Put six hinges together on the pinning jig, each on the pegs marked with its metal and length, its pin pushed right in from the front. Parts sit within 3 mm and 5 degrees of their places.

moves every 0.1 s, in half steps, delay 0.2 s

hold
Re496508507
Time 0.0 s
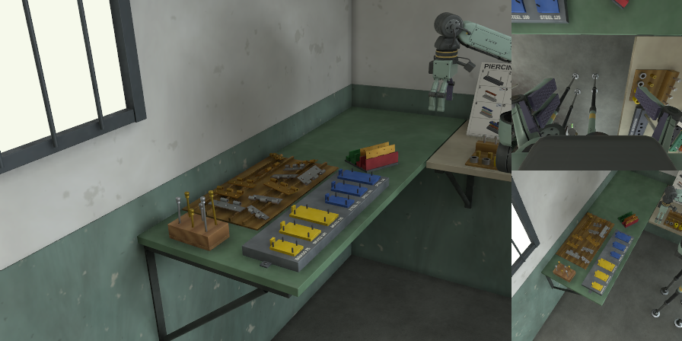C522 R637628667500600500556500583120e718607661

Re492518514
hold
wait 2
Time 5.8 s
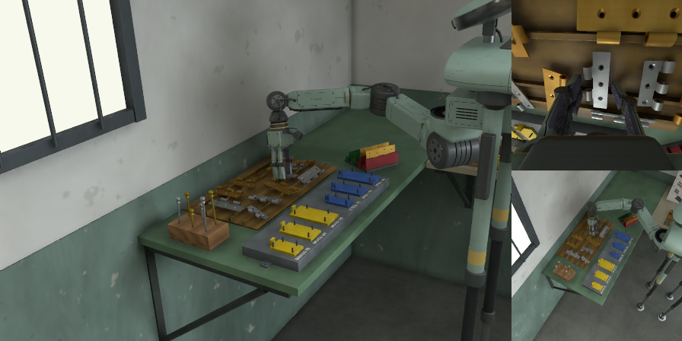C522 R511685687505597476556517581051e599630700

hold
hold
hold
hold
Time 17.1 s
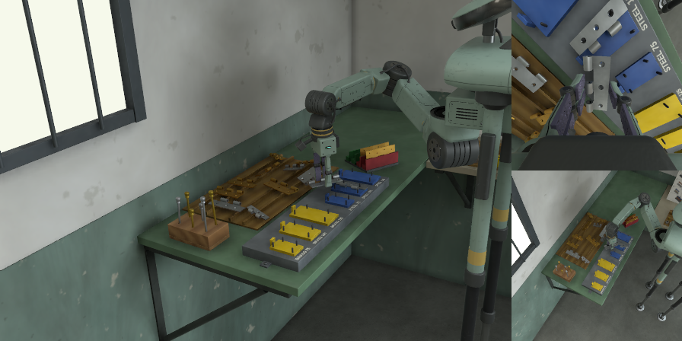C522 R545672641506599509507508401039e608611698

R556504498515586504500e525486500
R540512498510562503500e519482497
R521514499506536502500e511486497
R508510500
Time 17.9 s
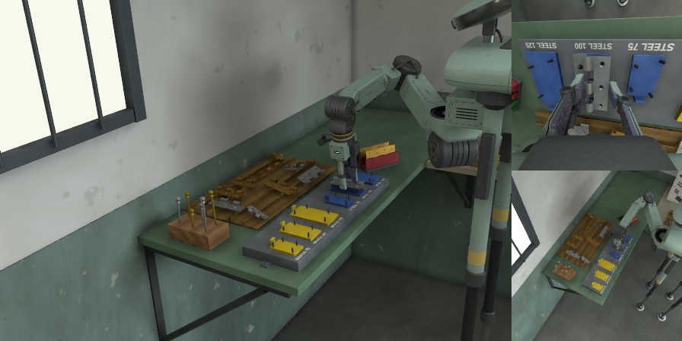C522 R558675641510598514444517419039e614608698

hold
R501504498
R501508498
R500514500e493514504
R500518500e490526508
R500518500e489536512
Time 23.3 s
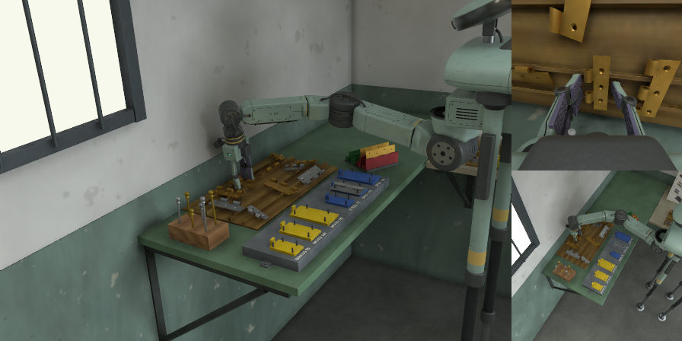C522 R476685676508599514448517417050e561628673

hold
hold
hold
hold
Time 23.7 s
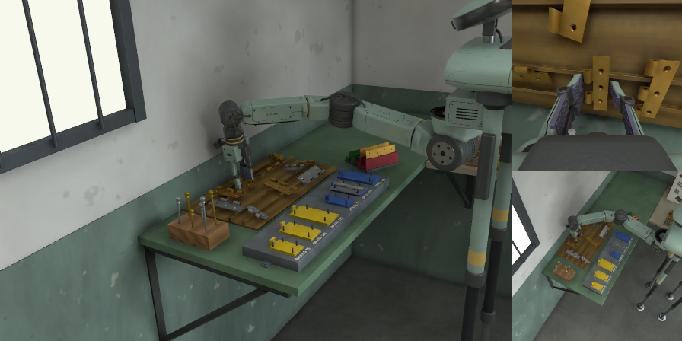C522 R476685676508599514448517417042e561628673

hold
hold
R500500500500500500490
hold
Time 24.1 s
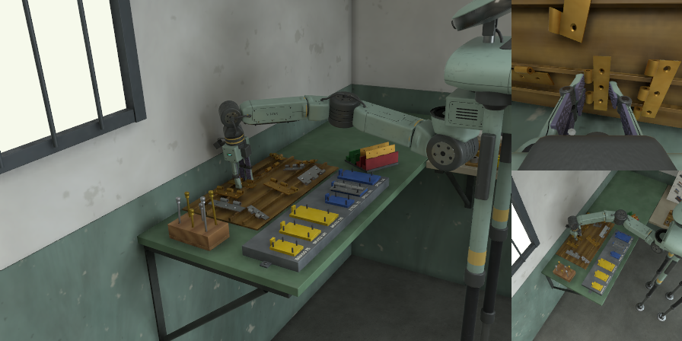C522 R476685676508599514447517417039e561628673

hold
hold
hold
R500488500
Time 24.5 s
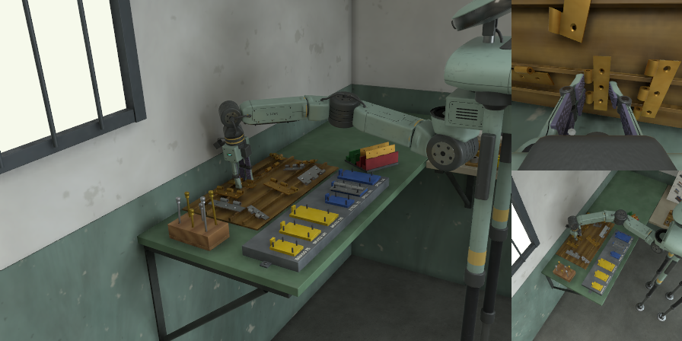C522 R476685676508599514448517417039e561628673

R500474500
R503454495500496500500
R508444484498486499500
R520456456493458496500
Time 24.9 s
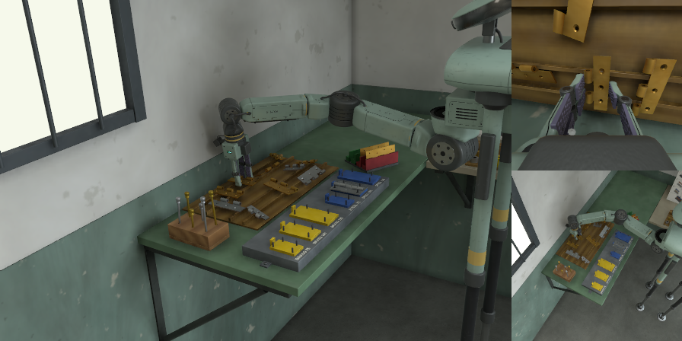C522 R476681676508599514448517416039e561627673

R533478428489432495500
R545494408487412495500
R550496397485402494500
R551496391485396496500
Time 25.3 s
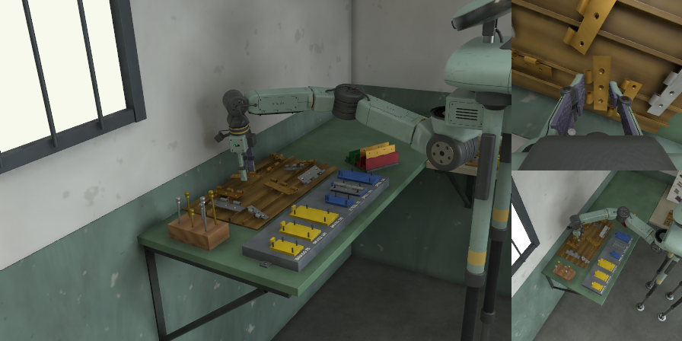C522 R481674666505599512479513403039e564623676

R551496391485396496500e517516521
R552498394486396498500
R551498391487396501500
R551498391489396503500
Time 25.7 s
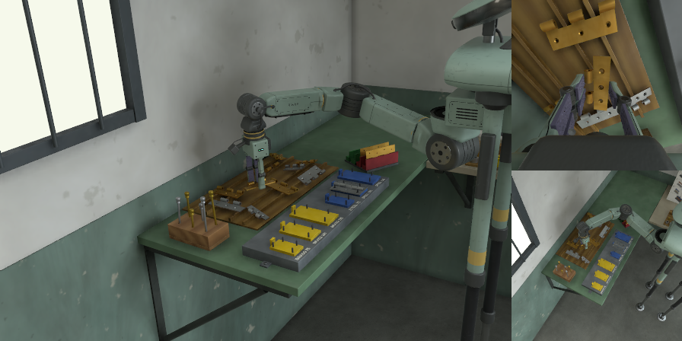C522 R491673644501600505550504413039e570623681

R552496389491394504500
R554496390492392506500
R553496392494394509500
R551498391493396511500
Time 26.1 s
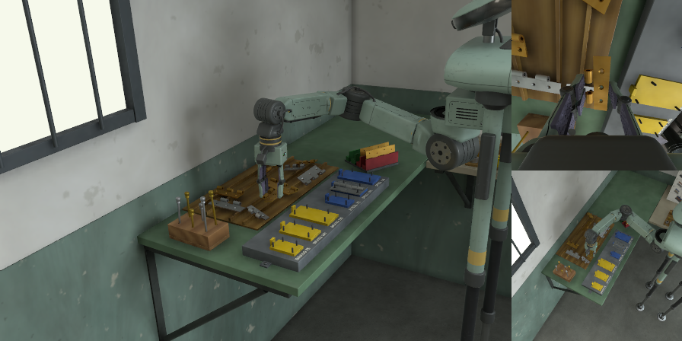C522 R501673622497600498595502469039e570626682

R551498391495396511500
R551498391496398514500e468526473
R550498395498400516500
R538506417497420512500
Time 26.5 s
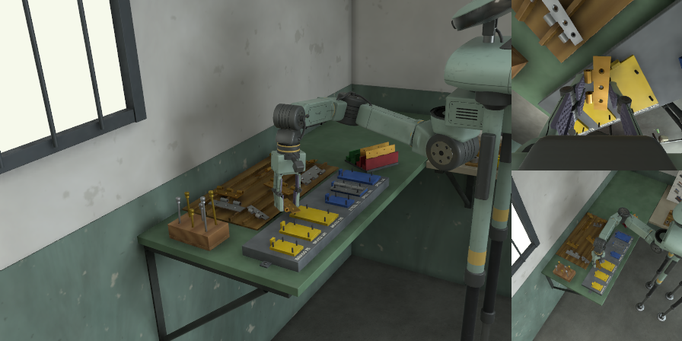C522 R512672600493599491591510541039e566630680

R527512443497444510500
R514514469498470506500
R505510489
R501506498500498500500
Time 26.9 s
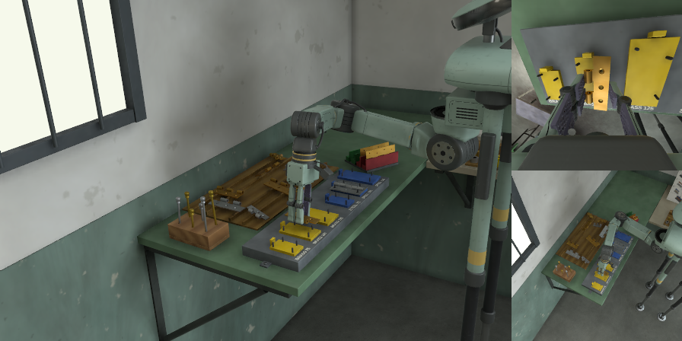C522 R519674584490598486557517580039e560634674

hold
hold
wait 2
R498504499
R498508499499500498500
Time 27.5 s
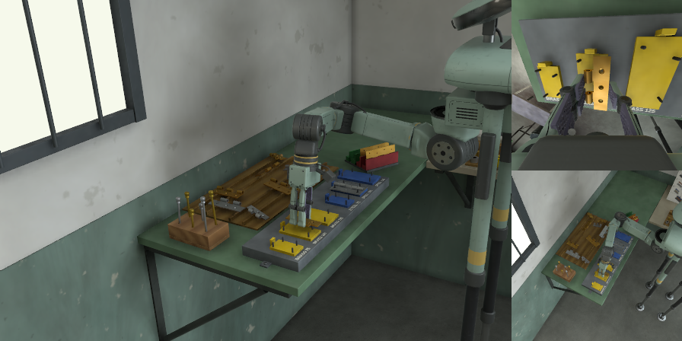C522 R519675584490598486556518581039e560635674

R500514500
R500518500
R500518500
R500514500
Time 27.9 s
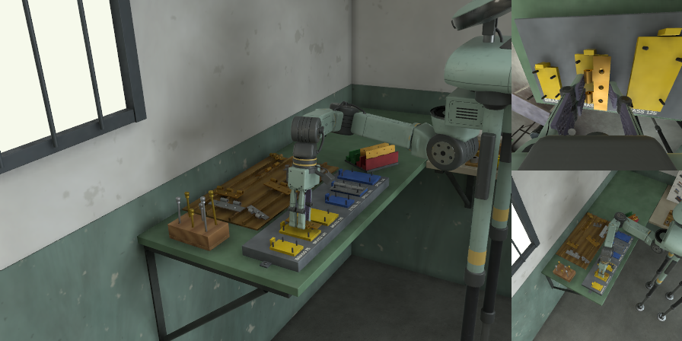C522 R519678584491598485556517581039e560637674

R500510500
hold
R500502500
hold
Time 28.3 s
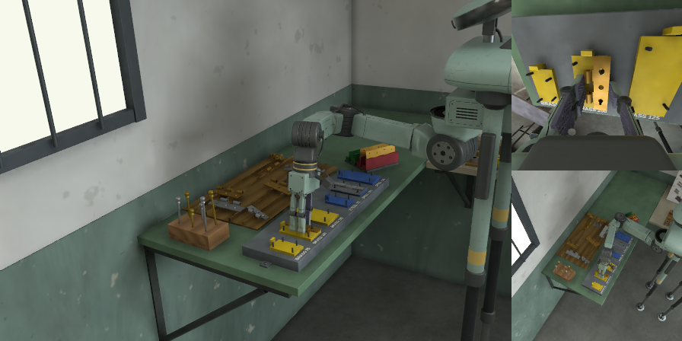C522 R519680584491598485556517581039e560638674

hold
R500502500500500500510
R500502500500500500506
hold
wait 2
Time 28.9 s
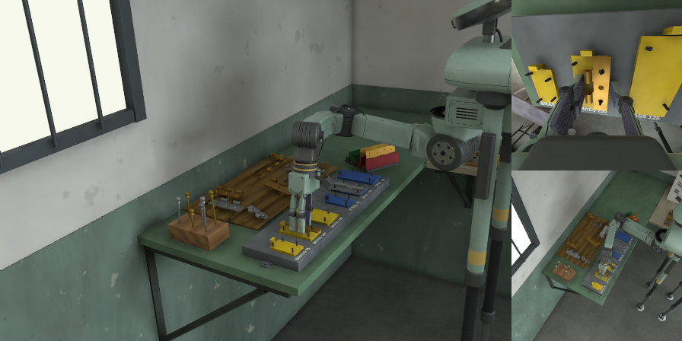C522 R519680584491598485556517581045e560638674

hold
R499490502
R499478502500502500500
R494460509501512498500
R484454521500526494505
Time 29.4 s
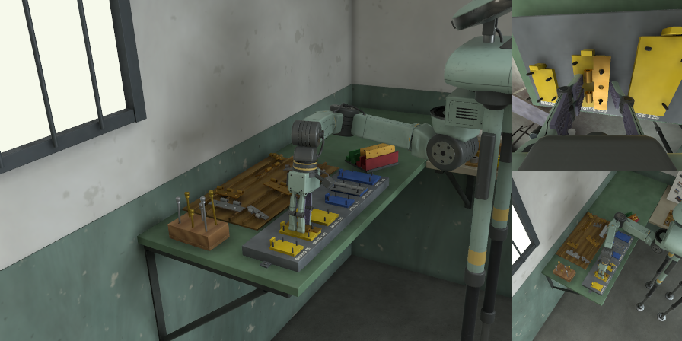C522 R519679584491598485556517581045e560637674

R463464546501556490500
R444486572502586484500
R432500588503606482500
R429504591504612485500e512484509
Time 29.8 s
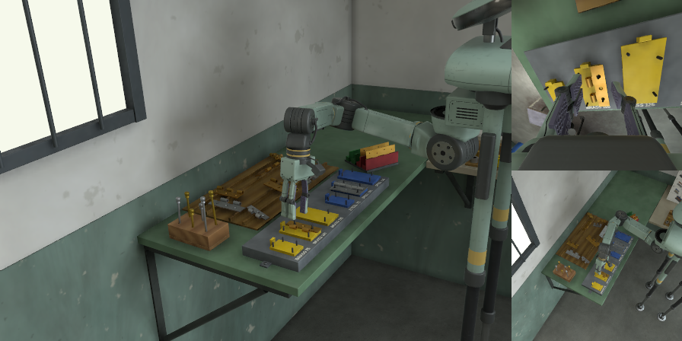C522 R512671593493599489583512555050e562631675

R426502594506616485500
R426502592507614487500
R426502594509616490500
R428504593512616493500
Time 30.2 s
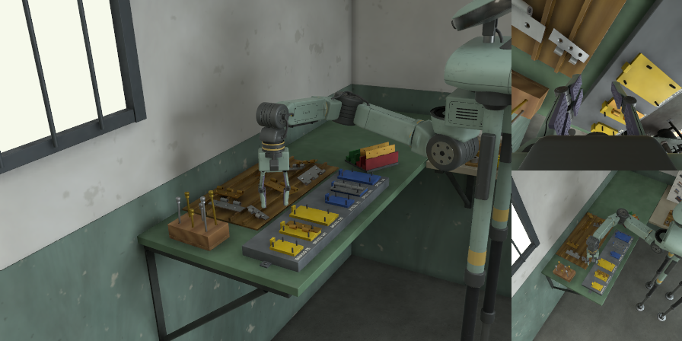C522 R499671609498600494599501488050e563628676

R426504592514616495500
R424504594515618498500
R426504592515614500500
R426502592516614502500
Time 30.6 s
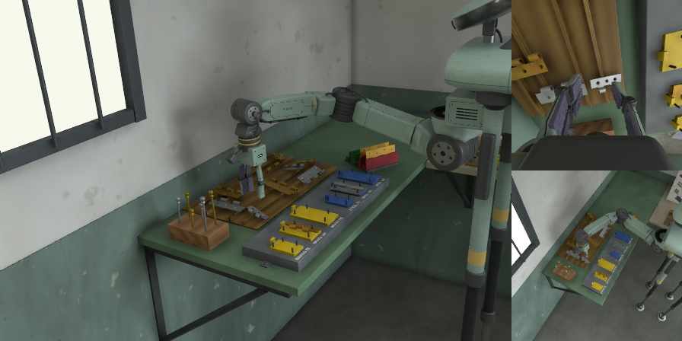C522 R485672628503600502559500419050e561624672

R427504590519612505500
R430506587519610505500
R444514572517588506500
R460518551513562505500
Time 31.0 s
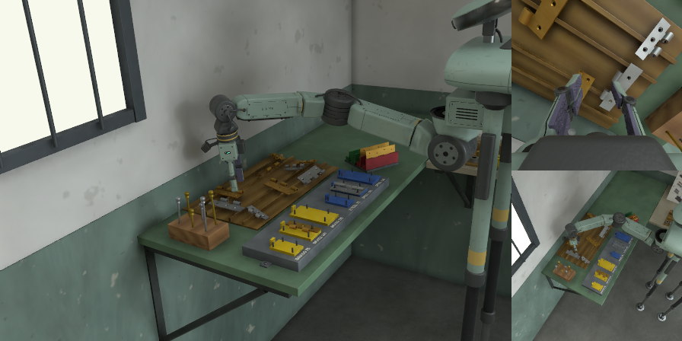C522 R470673648507599509482511402050e554623662

R478518529509534504500
R491514510506512502500
hold
hold
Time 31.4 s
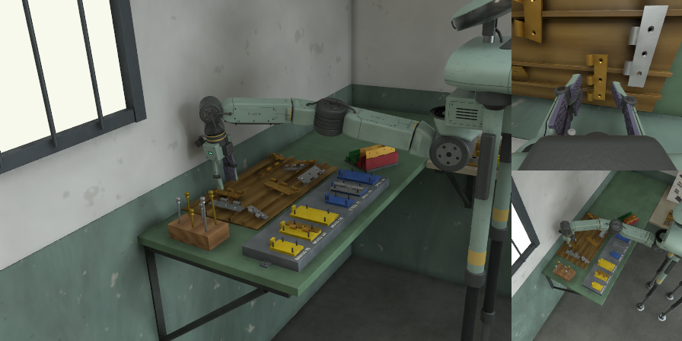C522 R463676657509599513446516418050e547626650

hold
hold
hold
R500512500499500502500
R502524501
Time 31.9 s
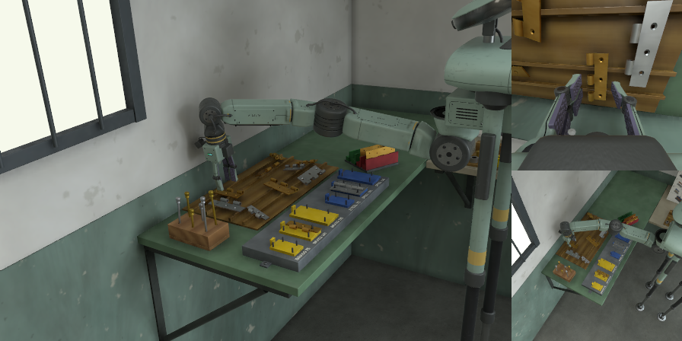C522 R463676657509599514446517418050e547627649

R503534503
R503532503
R501526502
R501516502
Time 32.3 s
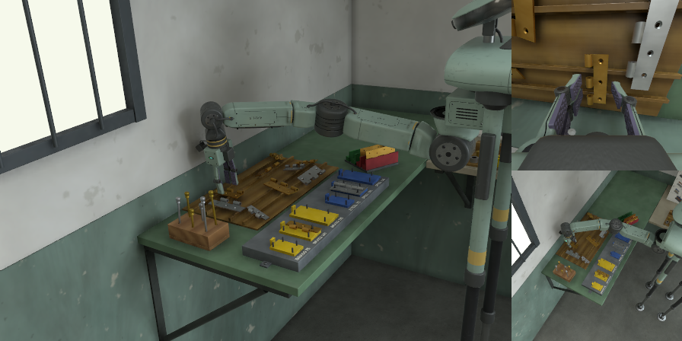C522 R463680658509599514445516418050e548628653

R501508502
R500504500
hold
R501500498500500500482
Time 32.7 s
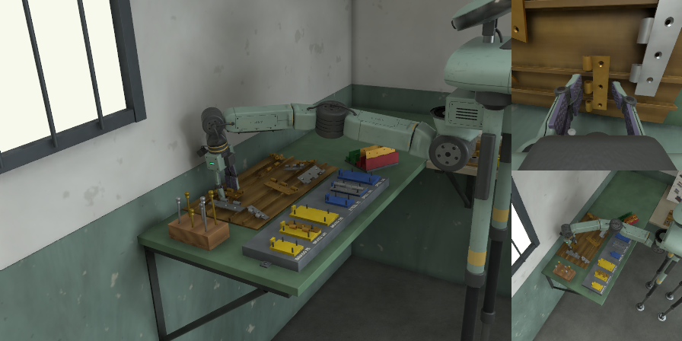C522 R464684658509599514445516418050e548630654

R500500500
hold
hold
hold
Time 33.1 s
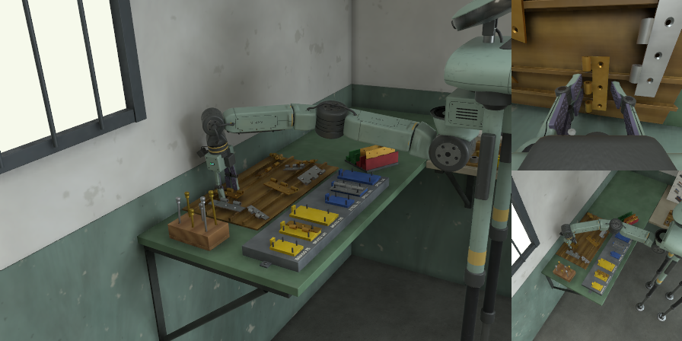C522 R464685658509599514445516418046e548630654

hold
hold
R500500500500500500490
hold
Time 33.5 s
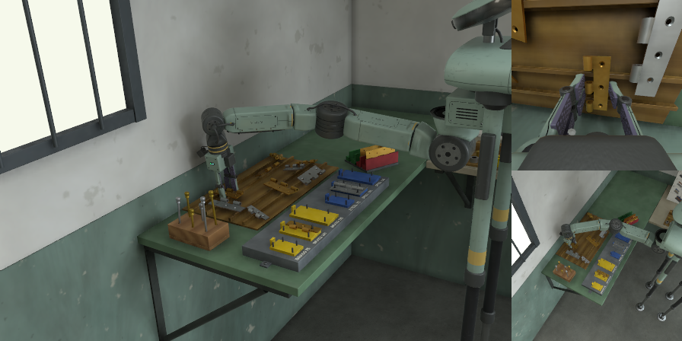C522 R464685658509599514445516418039e548630654

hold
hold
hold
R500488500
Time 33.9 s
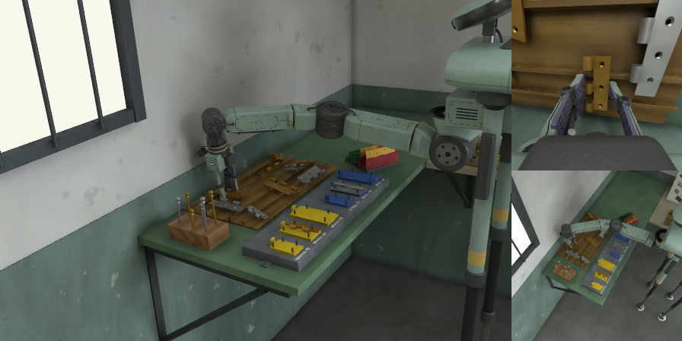C522 R464685658508599514445516418039e548630654

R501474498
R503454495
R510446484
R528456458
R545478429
